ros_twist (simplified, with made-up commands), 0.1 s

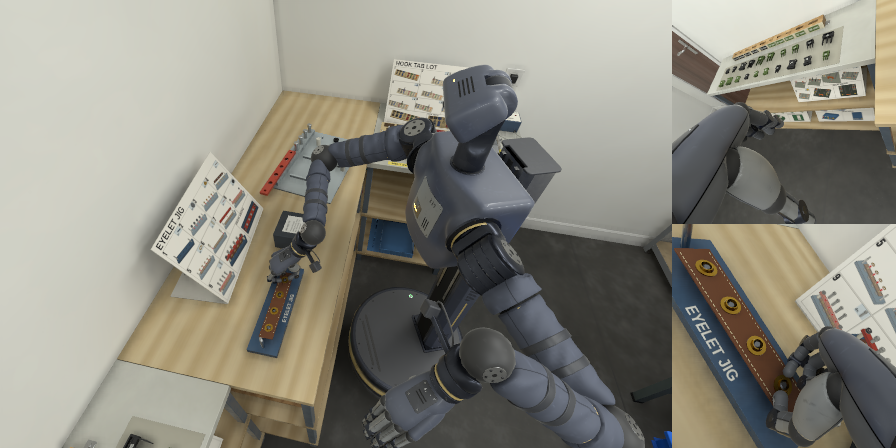R 517 -34 33, 0 0 -100, 99 11 0, 9, tips 18 29 107, 18 63 108, 7 43 69, -10 42 61, -21 40 55. L 327 442 316, 0 0 -100, -97 -26 0, 96, tips 15 12 123, 21 -106 124, 4 -106 125, -13 -107 122, -28 -104 102. Base. Camera 475 560 990, -13 -64 -76, -98 17 2

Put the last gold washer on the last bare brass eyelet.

right_twist: {linear: {x: 0.000, y: 0.000, z: 0.000}, angular: {x: 0.00, y: 0.00, z: 0.00}}
right_gripper: {position: 0.007}
right_thumb: {thumb_x: 0.003, thumb_y: -0.007, thumb_z: 0.010}
right_index: {index_x: -0.010, index_y: 0.024, index_z: 0.011}
right_middle: {middle_x: 0.000, middle_y: 0.000, middle_z: 0.000}
right_ring: {ring_x: 0.000, ring_y: 0.000, ring_z: 0.000}
right_little: {little_x: 0.000, little_y: 0.000, little_z: 0.000}
left_twist: {linear: {x: 0.000, y: 0.000, z: 0.000}, angular: {x: 0.00, y: 0.00, z: 0.00}}
left_gripper: {position: 0.096}
left_thumb: {thumb_x: 0.000, thumb_y: 0.000, thumb_z: 0.000}
left_index: {index_x: 0.000, index_y: 0.000, index_z: 0.000}
left_middle: {middle_x: 0.000, middle_y: 0.000, middle_z: 0.000}
left_ring: {ring_x: 0.000, ring_y: 0.000, ring_z: 0.000}
left_little: {little_x: 0.000, little_y: 0.000, little_z: 0.000}
cmd_vel: {linear: {x: 0.000, y: 0.000}, angular: {z: 0.00}}
